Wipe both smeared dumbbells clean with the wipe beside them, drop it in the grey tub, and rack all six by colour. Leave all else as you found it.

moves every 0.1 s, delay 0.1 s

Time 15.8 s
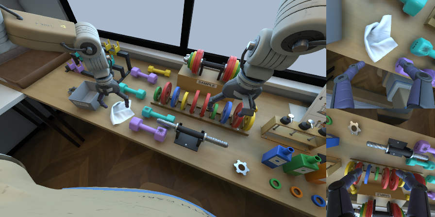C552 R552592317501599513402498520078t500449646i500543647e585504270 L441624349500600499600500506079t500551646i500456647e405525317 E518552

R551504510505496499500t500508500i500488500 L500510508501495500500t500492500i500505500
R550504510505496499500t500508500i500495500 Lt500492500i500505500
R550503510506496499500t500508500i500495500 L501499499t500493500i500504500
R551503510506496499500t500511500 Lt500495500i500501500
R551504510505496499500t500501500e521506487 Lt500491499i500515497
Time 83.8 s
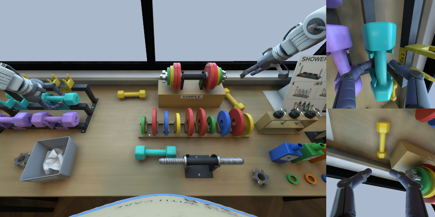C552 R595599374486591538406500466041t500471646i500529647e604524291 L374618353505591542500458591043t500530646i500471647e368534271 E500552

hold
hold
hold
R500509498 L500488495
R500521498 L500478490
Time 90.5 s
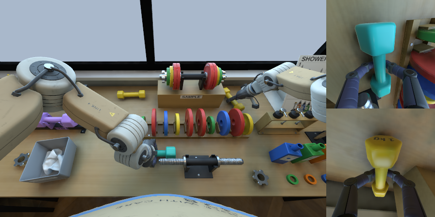C553 R593644373486591538406500465014t500485645i500516646e593554295 L488643298522592533502466594014t500514645i500484646e434550300 E500552

R499486496 L498489499
R499477496 L497479501
R499468496 L497469504t500473484i500545469e498473503
R499463496 L496461503t500474485i500547468
R499467496 L496465502
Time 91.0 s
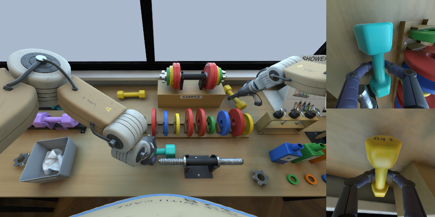C553 R593637373486591538406500465014t500485645i500516646e598548294 L488636299522592533502465594014t500512644i500482647e434544301 E500552

R498475497 L496474501
R498487497 L497486500
R499492498
hold
hold
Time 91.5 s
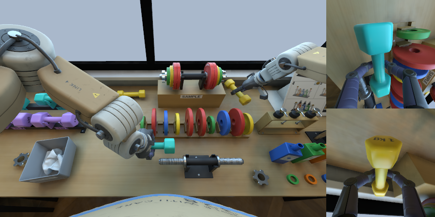C553 R593628373486591538406500465014t500485645i500516646e601541293 L487627300522592533502465594014t500512644i500482647e433535301 E500552

hold
hold
R498496497
R498497497
R498497497
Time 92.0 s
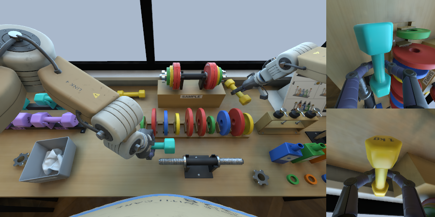C553 R593628373486591538406500465014t500485645i500516646e601541293 L487627300522592534502465594014t500512644i500482647e433535301 E500552

Lt500474486i500547467
hold
hold
R498484497 L499487498
R497471498 L499477498
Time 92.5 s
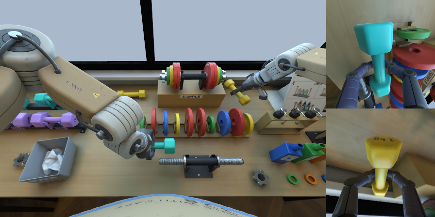C553 R593628373486591538406500465014t500485645i500516646e601542293 L487627300522592534502465594014t500512645i500482647e433535301 E500552

R495457498e500474501 L499468498
R493449497e500469500 L498465498
R493445497e497469499 L498470497
R493443498 L498477498
R493445498 L499486498
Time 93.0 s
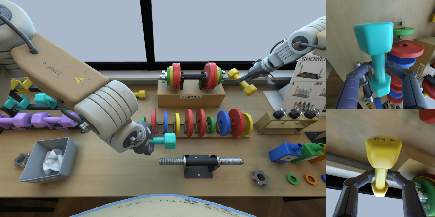C553 R591608373486591539406500465014t500485645i500516646e603528291 L487614300522592534502465594014t500512645i500482647e432525300 E500552

R491443500
R488445499501498500500
R482447499502496499500
R471457500503492497500
R460465503505488495500
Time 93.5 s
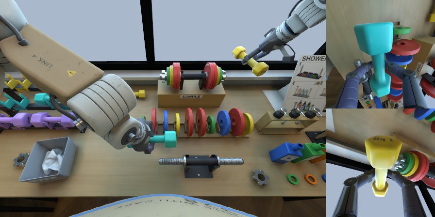C553 R586580374486591539407501463015t500485645i500516646e599513290 L487612300522592533502465594014t500512645i500482647e432522300 E500552

R455479503505486494500
R455489503506485494500
R453494503506484494500 Lt500475486i500547465
R454495502506484494500
R455496503507485494500
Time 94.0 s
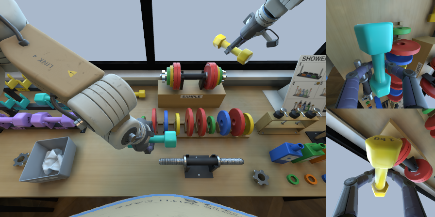C553 R562571377484588544421516440014t500485645i500516646e588508292 L487612300522592533502465594014t500512645i500482647e432522300 E500552

R454496503507485494500
R453496503506484494500
R454495503506484494500
R456496503506485494500e466502505
R455496503507485494500e464504505
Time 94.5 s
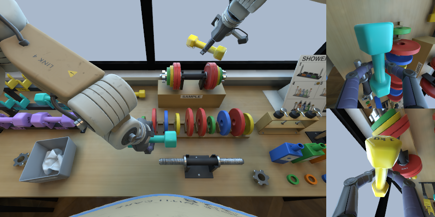C553 R538571381481585549444531423014t500485645i500516646e575508295 L487612300522592534502465594014t500513645i500482647e433522300 E500552

R456496503507485494500e466507503
R458496502507485495500e465508503
R467495501506488497500e474508502
R479496500504493498500e482508501
R491496498502496499500e489506501
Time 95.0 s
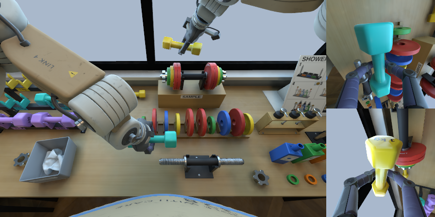C553 R515571384475581553470545416014t500486645i500516646e560510296 L487612300522592534502465594014t500513645i500482647e433523300 E500552

Re494504501
hold
R502496497 Lt500476487
hold
B501506504
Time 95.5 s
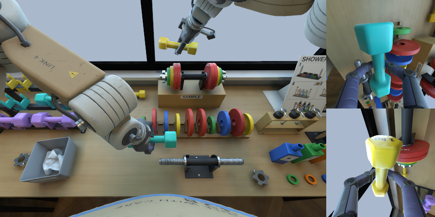C553 R512572384474581553474547416014t500486645i500516646e558511297 L487612300522592534502465594014t500513645i500482647e433523300 E500552

B502517511
B502529518
B503540525
B504549531
B504556536
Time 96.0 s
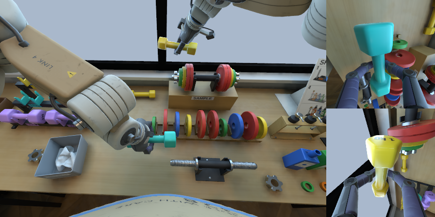C553 R511572384474581553474547416014t500486645i500516646e555511297 L486612300522592534502465594014t500513645i500482647e431523300 E500552

B504561539
B504563540
Rt500527485i500456470 B504563540
Li500547464 B504560539
B504556536
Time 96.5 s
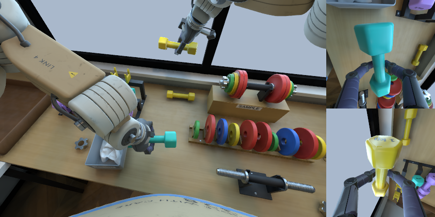C553 R512572384474581553474547416014t500485645i500516646e558511296 L487612300522592533502465594014t500513645i500482647e433523300 E500552

B504550532
B503541526
B502530519
B501518511
B501508505
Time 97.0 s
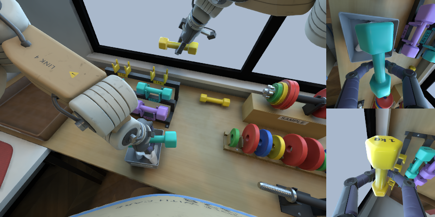C553 R513572384475581553474547416014t500485645i500516646e560511296 L488612300522592533502465594014t500513645i500482647e435523300 E500552

B502507500
B505517499
R496497497500500500500 B508529499
B510539500
B513548500
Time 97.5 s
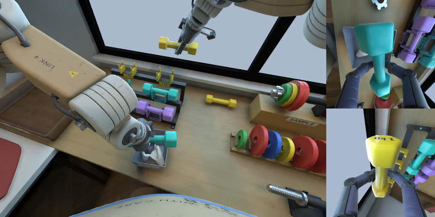C552 R512572385474581553473547416014t500485645i500516646e555511297 L486612301522592534502465594014t500513645i500482646e430523300 E500552

B515554500
B516560500
B516560500
B517561500
R500495496 B516558500
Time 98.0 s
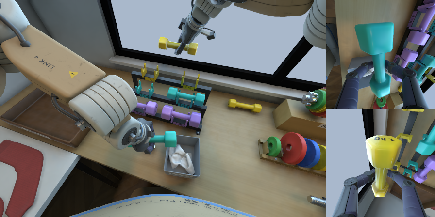C553 R512572384474581553473547416014t500485645i500516646e558511297 L487612300522592533502465594014t500513645i500483646e433523300 E500552

B514553500
B512546500
B510537501
B507526501
B504514500
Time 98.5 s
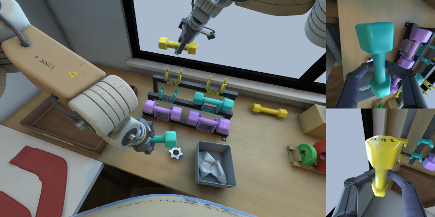C553 R513571384474581553474547416014t500485645i500516646e559511296 L488612300522592533502465594014t500513645i500483646e434523300 E500552

hold
hold
hold
hold
hold
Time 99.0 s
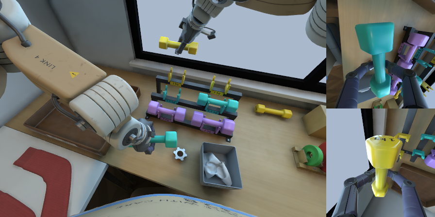C553 R512571384474581553473547416014t500485645i500516646e557511297 L487612300522592534502465594014t500513645i500483646e433523300 E500552

hold
hold
hold
R502506496 L500493497t500476488
R502518495500501500500
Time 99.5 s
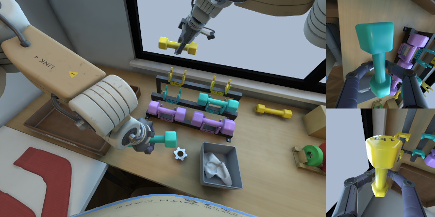C553 R512572384474581553473547416014t500485645i500516646e558511297 L487612300522592533502465594014t500513645i500483646e433523300 E500552

R503531494500501499500
R505539495500501499500
R505539495500502499500 L499495498t500475487i500547463
R503534495
R502525495
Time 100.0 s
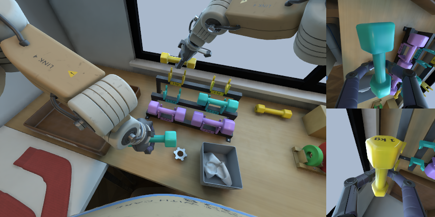C553 R514590383477581554472547416014t500485645i500516646e561520300 L487612300522592533502465594014t500514646i500483646e433522300 E500552

R501517496 Li500546464
R501513497
R500512498
R500511497
R500512497t500521490i500464479
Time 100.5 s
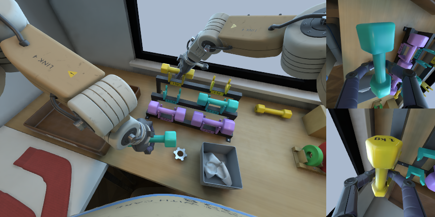C553 R514602383477581554472547416014t500485645i500516646e561528301 L487612300522592533502465594014t500514646i500483646e433522300 E500552

R500506497t500507497i500486495
Rt500499500i500501500
Rt500497500i500504500
Rt500496500i500505500
Rt500487500i500512500
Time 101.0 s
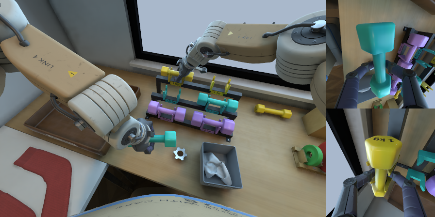C553 R514606384477581554472548417019t500483645i500518646e561530302 L487612300522592534502465594014t500514646i500483646e433523300 E500552

Rt500486500
Rt500491501i500507501
Rt500498500i500503500
Rt500501501
hold
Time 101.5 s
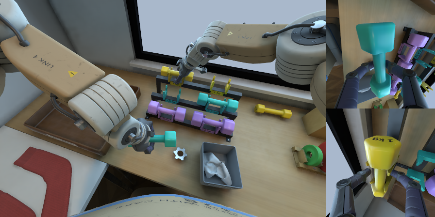C553 R514607383477581554472547416043t500469646i500529647e561530302 L487612301522592533502465594014t500514646i500483646e433523300 E500552

hold
R500497498
hold
hold
hold
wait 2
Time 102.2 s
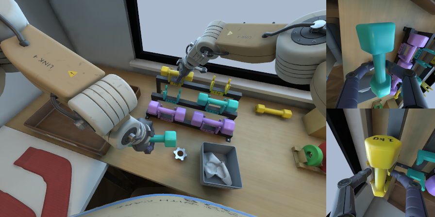C553 R514606384477581554472547416042t500470646i500529646e560530302 L487612301522592533502465594014t500514646i500483646e433523300 E500552

R502499498
hold
hold
R501498497
hold
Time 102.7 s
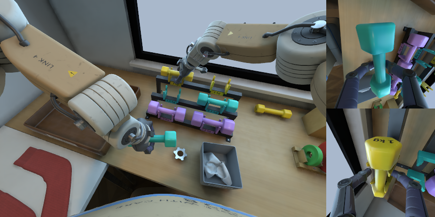C553 R515607384477581554472547416042t500470646i500529646e561530302 L487612301522592533502465594014t500514646i500483646e433523300 E500552

R501496497 L500494500
R503489493 L503492509501501500500
R505480488 L507490520502503500500
R509473483 L512487533504505499500
R515472480499500499500e520474495 L514486542505506499500
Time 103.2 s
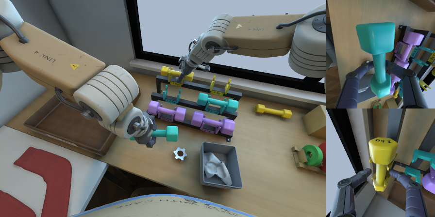C553 R516601380477581554472548417042t500470646i500529646e565526301 L489611307523591535505463593014t500514646i500483646e431523300 E500552

R525473476498501498500e525472492 L515486547505506499500
R535475473497501498500 L516485547505506498500
R540475471497501498500 L516484547505507498500
R541476470497501497500 L516483547506507499500
R541477470497501496500 L516483547506506499500e512501500
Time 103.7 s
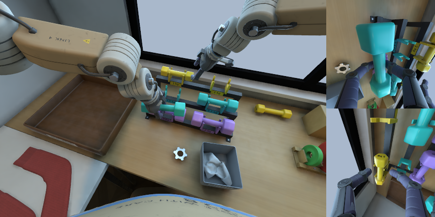C553 R533587367480583552472546416042t500470646i500529646e583511296 L498606334529587539515456588014t500514646i500483646e428524301 E500552

R542477471497501497500 L516483547506506498500e517501500
R544479472497502497500 L515483547506507498500e519500499
R545484475496502496500 L514484543506507498500e522501498
R548487478496501496500 L511485534505505498500
R550490480497501497500 L508487523504503499500
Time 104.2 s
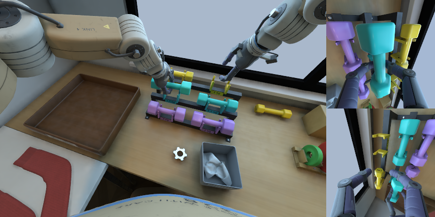C553 R557578353487586548473544414042t500470646i500529646e602502283 L506600360535583543525447581014t500514646i500483646e436525300 E500552

R551494483497501497500 L504489510
R552497485497501496500
R551498487497502496500 L498494498
R550500489497502497500e521515485
R551505490497501497500e520520488
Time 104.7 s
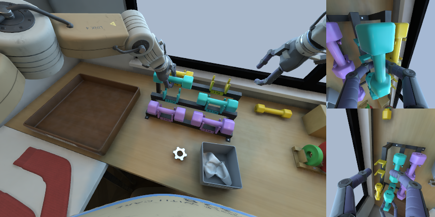C553 R585576346492589545473541413042t500470646i500529646e618505269 L508598365536582545526445580014t500514646i500483646e440526300 E500552

R550512492497501496500
R546521496498502496500
R541528500498502496500
R535535503498501496500e504523507
R531539505498501496500e502527511
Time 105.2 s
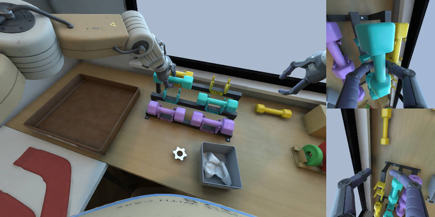C553 R611588344498592540473538411042t500470646i500529646e627515264 L507599365536582545526445580014t500514646i500483646e440526300 E500552

R530541506498501496500e498522513
R529541506498502496500
R527540506499502497500
R527541506499501497500
R528541507499501496500
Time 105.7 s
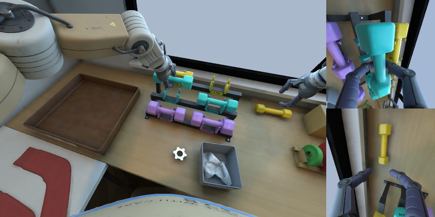C553 R628612348504593535473535410042t500470646i500529646e626526269 L507599365536582545526445580014t500514646i500483646e440526300 E500552

R526538507499501496500
R520530505
R512520503500500498500
R504508501
R500501499
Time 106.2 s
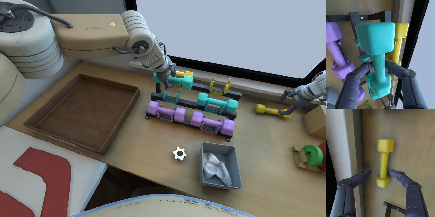C553 R640629351509594532475534409042t500470646i500529646e620537278 L507599365536582545526445580014t500514646i500483646e440526299 E500552

hold
hold
hold
hold
R497497498 L497495497
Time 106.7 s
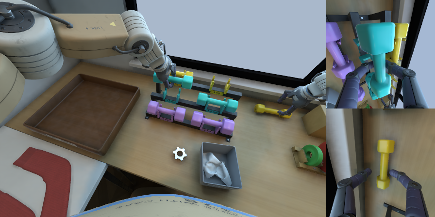C553 R640629351509594533475534410042t500470646i500529646e620538279 L507599365536582545526445580014t500514646i500483646e440526299 E500552

L496495497
R497497498 L496495497
hold
hold
R498508498t500503500i500497500
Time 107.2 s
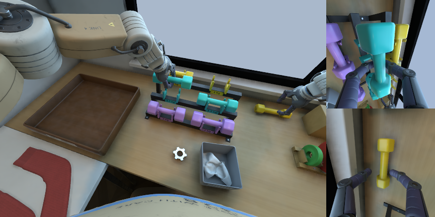C553 R640629351509594533475534410042t500470646i500529646e620538278 L507599365536582545526445580014t500514646i500483646e439526300 E500552

R498518498500501500500t500507498i500490498
R498521499t500502500i500497500
R499519501t500510498i500487497
R499517502t500498501i500503501
R499513503
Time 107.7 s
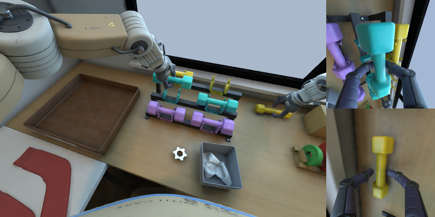C553 R640640352509594533474534410026t500478645i500520645e616545281 L507599365536582545526445580014t500514646i500483646e439526300 E500552

R499506501
R499500498 L498495497
hold
Rt500506500i500496500
hold
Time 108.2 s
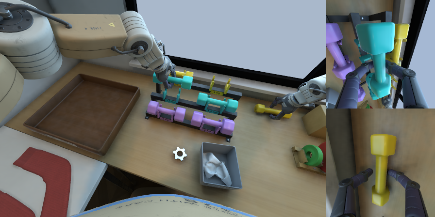C553 R640643354509594533474534410036t500474646i500526646e613550284 L507599365536582545526445580014t500514646i500483646e439526300 E500552

Rt500506500i500495500
Rt500506500i500495500
Rt500506500i500496500
Rt500506500i500495500
Rt500506497i500491497
Rt500518491i500473488
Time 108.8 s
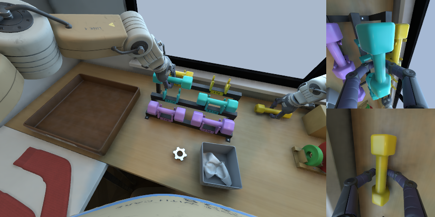C553 R640643354509594533474534410021t500483647i500520647e613550284 L507599365536582545526445580014t500514646i500483646e439526300 E500552

Rt500528484i500459476
Rt500531482i500457472
Rt500531482i500457472
hold
hold
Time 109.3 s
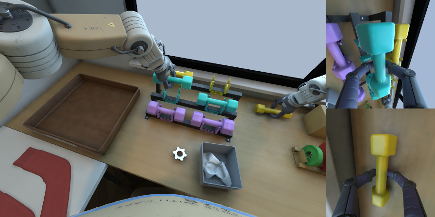C553 R640644354509594533474534410016t500485645i500518646e613550284 L507599365536582545526445580014t500514646i500483646e439526299 E500552

Rt500530483
hold
R498494496
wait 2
R498494497
hold
R498493497
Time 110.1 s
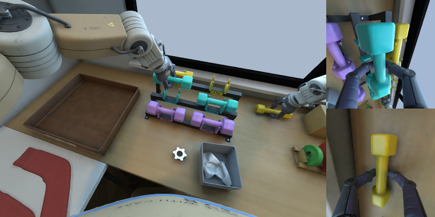C553 R640643353509594533474534410016t500485645i500518646e613549283 L507599364536582545526445580014t500514646i500483646e439526299 E500552

R498487497
R498479497
R498470496
R498462496
R498465496
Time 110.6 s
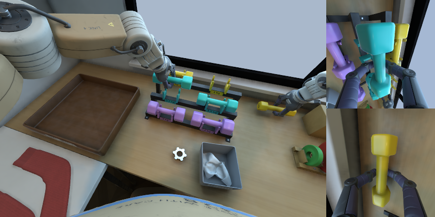C553 R640635353510594533474534410016t500486645i500519646e616544281 L507599364536582545526445580014t500514646i500483646e439526299 E500552

R498474497
R498484497
hold
hold
R492485498
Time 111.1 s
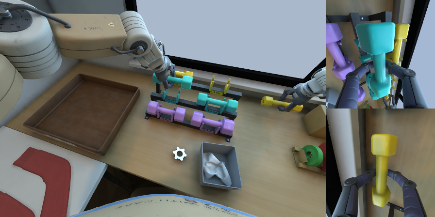C553 R640627353510594533474534410016t500486645i500519646e618538280 L507599365536582545526445580014t500514646i500483646e439526299 E500552

R486474499501500500500
R480462500502500500500
R476454501502501499500
R473450502t500528484i500456471
R473450502501500500500
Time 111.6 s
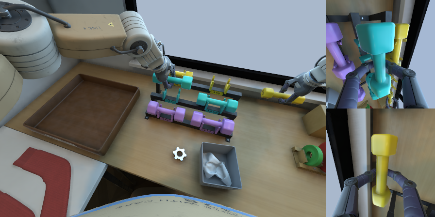C553 R631612355511593535473537411016t500486645i500519646e620530277 L507599364536582545526445580014t500514646i500483646e438526299 E500552

R472451502502500500500
R471453502502501499500
R464458504502500499500
R458466505502500500500
R452475506502500500500
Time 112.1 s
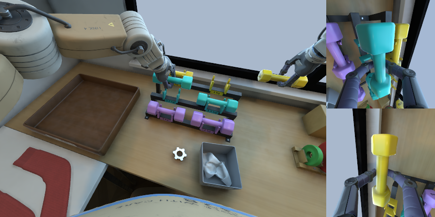C553 R615590358512591539474541413016t500486645i500519646e618518277 L507599365536582545526445580014t500514646i500483646e439526299 E500552

R449484507502501500500
R448493507
R448498507501500499500
R449501506502500499500
R449503506502500500500
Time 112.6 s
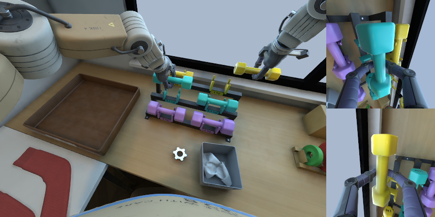C553 R588586363513590541473544414016t500486645i500519646e606514286 L507599364536582545526445580014t500514646i500483646e439526299 E500552

R449505506502500500500e463504521
R453506505502501499500e463505518
R464504503e469504513 Lt500476488i500546463
R476501502501500500500e478505509
R488498499e488504505
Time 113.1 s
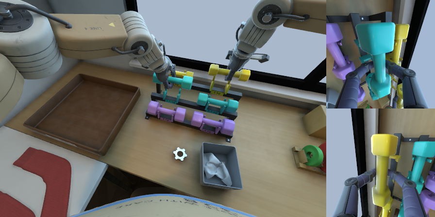C553 R565591367515589544473546416016t500486645i500519646e589516295 L507599364536582545526445580014t500514646i500483646e440526299 E500552

Re494501502
R499495497
hold
hold
hold
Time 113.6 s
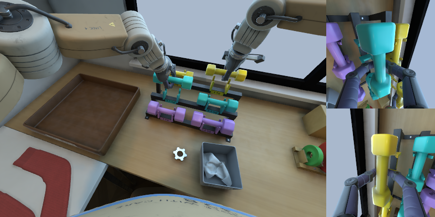C553 R563591367514588544473547416016t500486645i500519646e586517296 L507599364536582545526445580014t500514646i500483646e440526299 E500552

R499496498t500527485i500455470
R500498498
hold
hold
hold
